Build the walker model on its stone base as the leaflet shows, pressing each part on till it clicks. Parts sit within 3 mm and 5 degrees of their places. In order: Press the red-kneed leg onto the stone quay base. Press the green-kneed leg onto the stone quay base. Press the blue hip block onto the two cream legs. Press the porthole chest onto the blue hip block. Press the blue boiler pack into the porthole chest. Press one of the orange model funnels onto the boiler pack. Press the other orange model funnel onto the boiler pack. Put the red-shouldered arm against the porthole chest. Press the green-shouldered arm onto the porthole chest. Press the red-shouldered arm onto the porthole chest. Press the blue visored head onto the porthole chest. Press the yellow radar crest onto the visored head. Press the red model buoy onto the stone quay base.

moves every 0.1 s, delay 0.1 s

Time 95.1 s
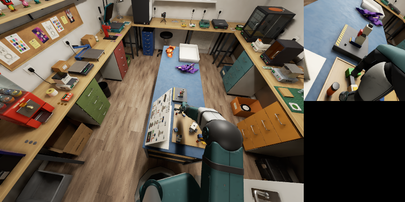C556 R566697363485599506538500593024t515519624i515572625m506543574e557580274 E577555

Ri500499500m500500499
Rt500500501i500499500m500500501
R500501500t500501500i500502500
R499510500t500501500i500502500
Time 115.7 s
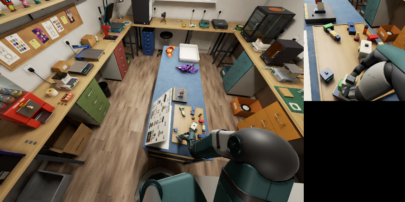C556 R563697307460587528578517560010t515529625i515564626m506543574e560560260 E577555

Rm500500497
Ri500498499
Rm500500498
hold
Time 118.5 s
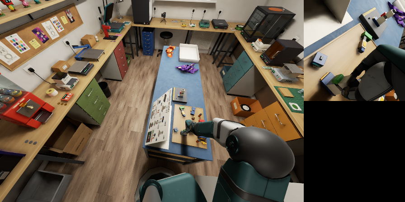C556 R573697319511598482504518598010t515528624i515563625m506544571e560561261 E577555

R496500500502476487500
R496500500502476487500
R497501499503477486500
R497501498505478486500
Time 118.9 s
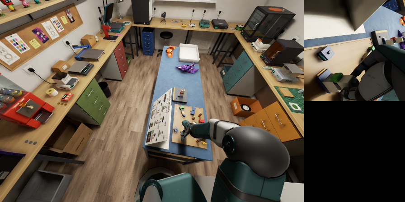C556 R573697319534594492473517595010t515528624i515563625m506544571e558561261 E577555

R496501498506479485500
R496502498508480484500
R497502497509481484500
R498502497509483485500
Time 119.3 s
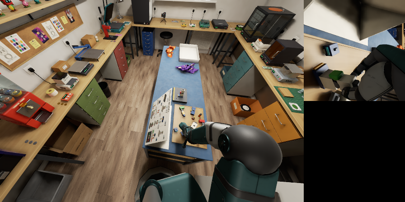C556 R572697319553583515450517585010t515528624i515563625m506544571e556562262 E577555

R498502497510486486500
R499502497509489488500
R499502497508492490500
hold
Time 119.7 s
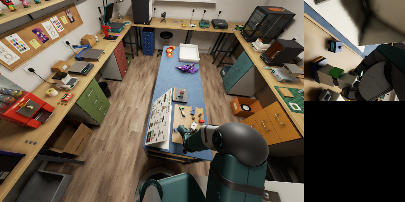C556 R572697319563569536438517576010t515528624i515563625m506544571e556565265 E577555

R500500500502498498500
R501500500
R501500500500500500500
hold
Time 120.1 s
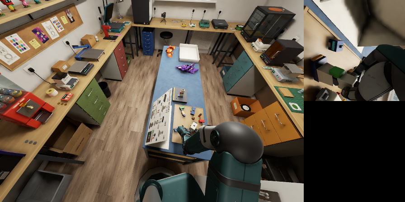C556 R572697319565565540436517575010t515528624i515563625m506544571e556567267 E577555

hold
Rt499501500i500499500
Rt499500500i500499500
Rt500498500i500502500
Rt500496500i500504500
Rt500491500i500510500m500500501
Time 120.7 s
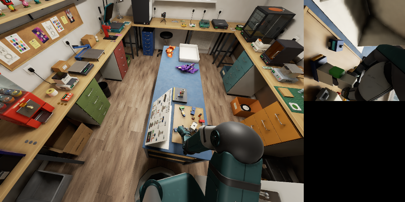C556 R572697319565565539437517575012t515527624i515564625m506544571e556567266 E577555

Rt500493500m500500502
Rt500496500
Ri500502500m500500502
hold
hold
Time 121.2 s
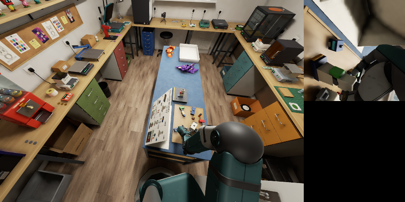C556 R572697319565565539437517575024t515520624i515574626m506544574e556567266 E577555

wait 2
R496491497500501502500
R494482495500503505500
R495481496501508510500
R499486498502514516500
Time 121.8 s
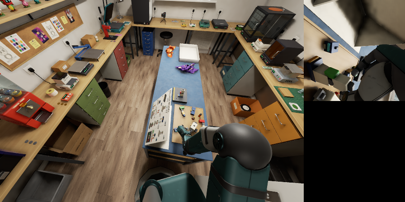C556 R570693318562569537438514577024t515520624i515574626m506544574e555564264 E577555

R502490500502518519500
R503492500502519521500
R503494500503520521500
R504495500503520521500t501498500i500502500
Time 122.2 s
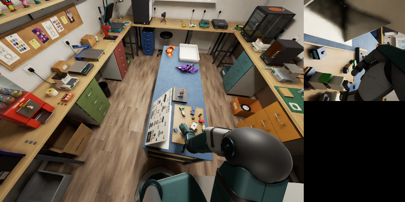C556 R570689317549583525459497591024t515520624i515574626m506544574e555558259 E577555

R505496501503520521500
R505496501503521521500t500498500
R505497500503521520500
R505498500503521520500
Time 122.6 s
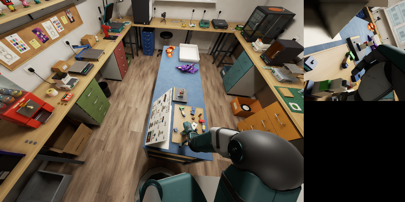C556 R571688317528594517490485598026t515518624i515576626m506544574e557557257 E577555

R506499500504521520500
R506499500504521520500
R506500500504521520500
R506501500504521520500
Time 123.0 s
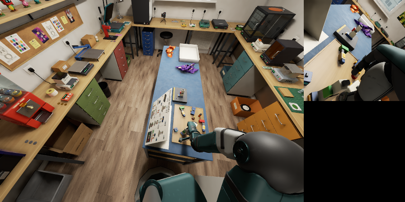C556 R572688317505598517525482595027t515518624i515576626m506544574e559556256 E577555

R506502499504521519500
R505502499504521519500
R505503499505521520500
R505504499505521519500
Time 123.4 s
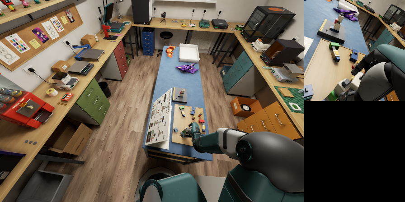C556 R573688317483595525557489581027t515518624i515576626m506544574e562557257 E577555

R505506499504520519500
R504507500504519518500
R503509501504517515500
R502512501503513512500
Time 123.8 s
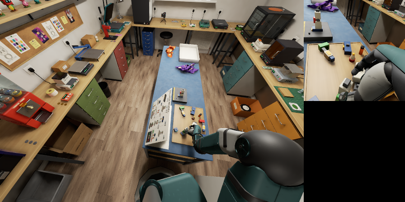C556 R574691318468587538579503561027t515518624i515576626m506544574e564560258 E577555

R500514503502508507500
R499516504501503503500
R499511502
hold
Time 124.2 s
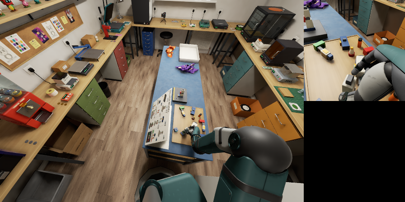C556 R574697319464583543584509553027t515518624i515576626m506544574e565565262 E577555

hold
hold
Rt500506500i500494500
hold
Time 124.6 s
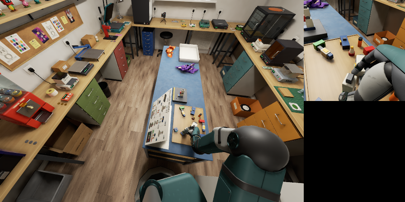C556 R574697319464583543584509554027t515518624i515576626m506544574e565566263 E577555

Ri500494500
Rt500505500i500494500
Rt500504500i500494500
Rt500504500i500494500
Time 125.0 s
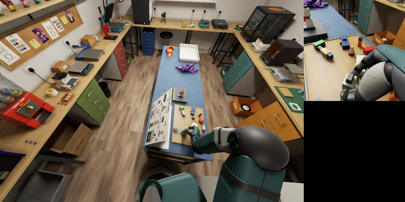C556 R574697319464583543584509554016t515525624i515568626m506544574e565566263 E577555

Rt500504500i500494500
Rt500500499i500498500
Rt500502500i500496499m500500499
Rt500502499m500500498
Ri500497499
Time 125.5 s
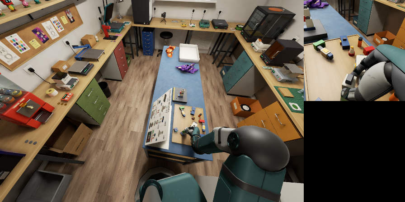C556 R574697319464583543584509554013t515526624i515565626m506544574e565566263 E577555

Rm500500498
hold
R500500500499499499500
R499499501497496498500
R499499502494494496500
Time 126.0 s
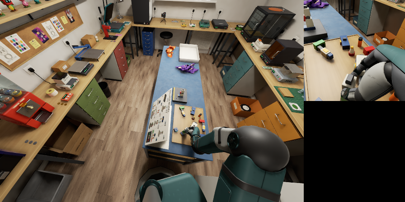C556 R574697319464583542584509554013t515526624i515564626m506544571e565566263 E577555

R499499502493492495500
R500499502494493496500
R500499502496496497500
R500499501499498499500
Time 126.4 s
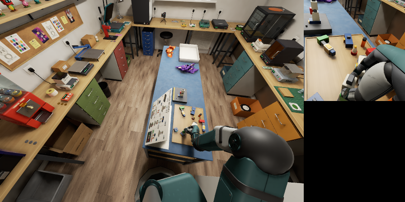C556 R574697320466588532579509561013t515526624i515564626m506544571e564564262 E577555

hold
hold
Rt500505499i500496499m500500499
Rt501506499i501495498m500500498
R500497500m500500497
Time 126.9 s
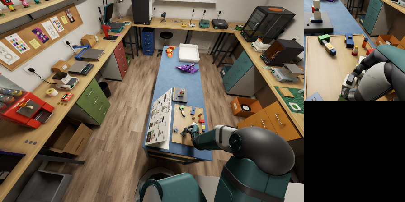C556 R574697320466589530578509562013t515526624i515564626m506544571e564564262 E577555

R500494500i501495499m500500497
R500490499t500506499m500500497
R500487499
R500485500
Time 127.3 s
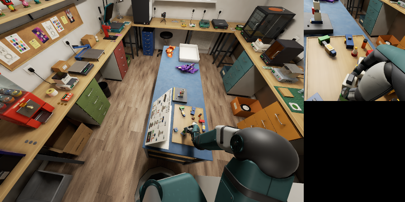C556 R574695320466589530578509562012t515527624i515564626m506544568e564562260 E577555

R500486500
R500491500
R500496500
hold
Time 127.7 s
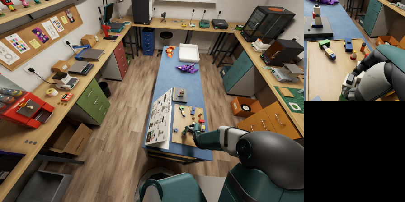C556 R574689320466589530578509562012t515527624i515565626m506544567e563558257 E577555

hold
R499488500
R499475501
R497462503500499500500
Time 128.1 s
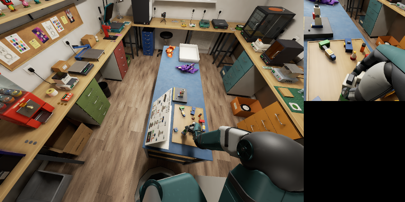C556 R574688320466589530578509562012t515527624i515565626m506544567e562557256 E577555

R494454505500498500500
R491448508499497500500
R488446511499497500500
R484446513500496500500
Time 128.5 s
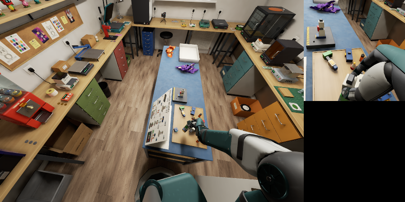C556 R572670322465589529576509564012t515527624i515565626m506544567e557545243 E577555

R481447515500495500500
R478449518500494500500
R474450520500494500500
R470453521500493501500
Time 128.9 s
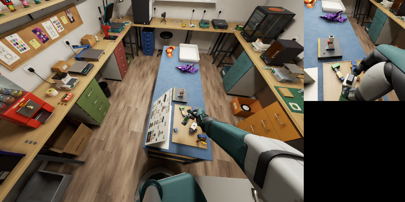C556 R564648328464589527572508569012t515527624i515565626m506544567e551538231 E577555

R467456522500493500500
R463460522500492500500
R460463523500492500500
R456468523500491500500
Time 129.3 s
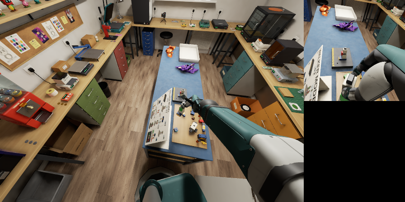C556 R552629337461589523564509576012t515527624i515565626m506544567e547536226 E577555

R452473523500491500500
R450480521500491501500
R451486519500491501500
R457497515501492500500
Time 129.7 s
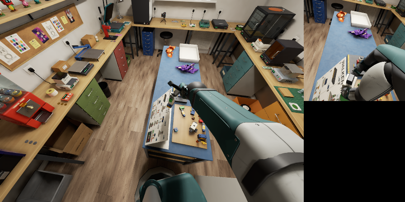C556 R533618346458589517554509584012t515527624i515565626m506544567e543537229 E577555

R466505510501494500500
R479506505
Rt502505499i501494498
R498500499500500500500
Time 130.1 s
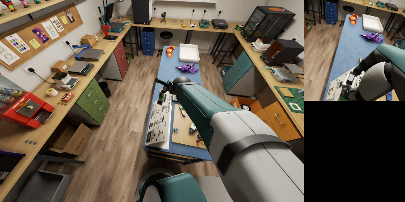C556 R520618350457589514546509588012t515527624i515565626m506544567e540539234 E577555

hold
B499500499
B492500497
B480500491
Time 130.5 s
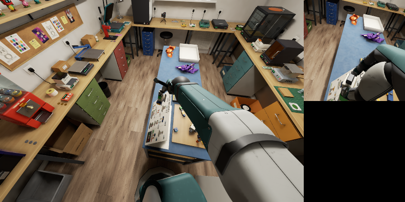C556 R519618350457589513546509588012t516527624i516564625m506544567e540539234 E577555

B465500485
B452501479
B442501475
R500500500 B438501474
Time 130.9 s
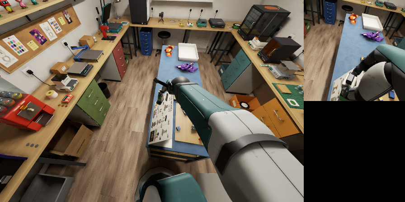C556 R519618350457589513546509588012t516527624i516564625m506544567e539539234 E577555

B438501474
Rt499505499 B442501475
B449501478
R501499500 B461501483
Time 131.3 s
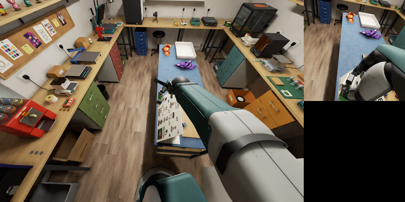C556 R519618350457589514546509588012t516527624i516564625m506544567e540539234 E577555

R501499500 B475501489
hold
hold
hold
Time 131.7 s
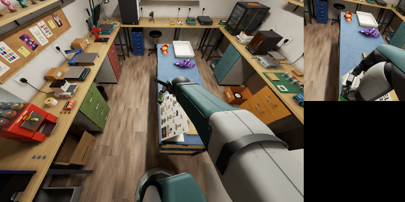C556 R519618351457589514546509588012t515527624i516564625m506544567e541539234 E577555

hold
hold
hold
hold
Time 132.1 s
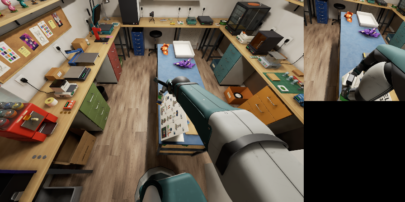C556 R519618350457589514546509588012t515527624i516564625m506544567e540539234 E577555

B500500500
B498500497
B495500493
B492500488
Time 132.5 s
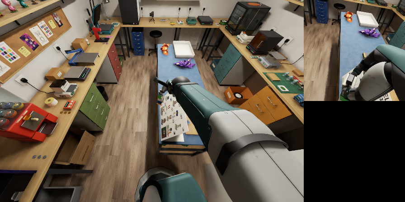C556 R519618350457589513546509588012t515527624i516564625m506544567e540539234 E577555

B490500484
B486500480
B483500475
Rt501505499 B480501471
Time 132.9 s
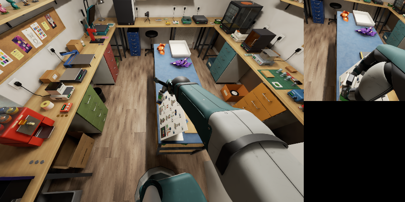C556 R519618350457589513546509588012t515527624i516564625m506544567e540539234 E577555

R500499499 B477501466
B474501462
R500500500 B472501459
R500500500 B469501454
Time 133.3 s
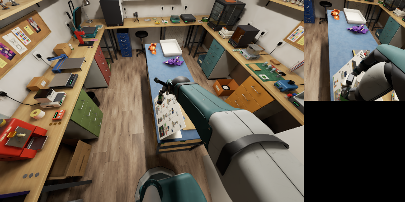C556 R519618350457589514546509588012t515527624i516564625m506544567e540539234 E577555

B466501450
B463502445
B461502441
B459502438
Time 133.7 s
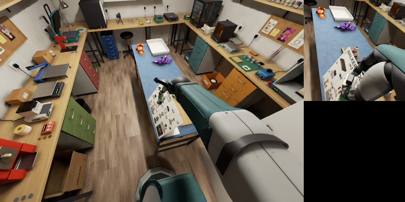C556 R519618350457589514546509588012t515527624i516564625m506544567e540539234 E577555

B457503435
R501500500 B455503431
B452503429
B450503427
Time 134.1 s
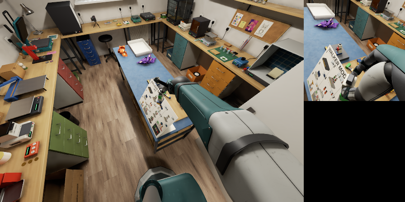C556 R519618350457589514546509588012t515527624i516564625m506544567e540539234 E577555

B449504423
B448504420
B446504419
B444505418
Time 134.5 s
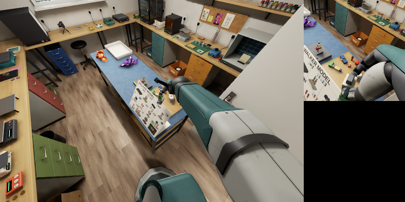C556 R520618351457589514546509588012t515527624i516564625m506544567e540539234 E577555

B443505415
B442505414
B442505414
B441505412
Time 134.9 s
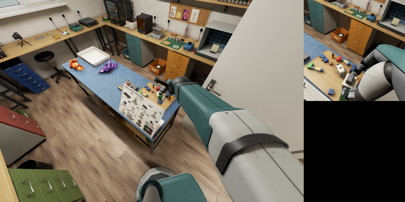C556 R520618351457589514546509588012t515527624i516564625m506544567e540539234 E577555

B441506411
B440506410
B440506411
B440506413
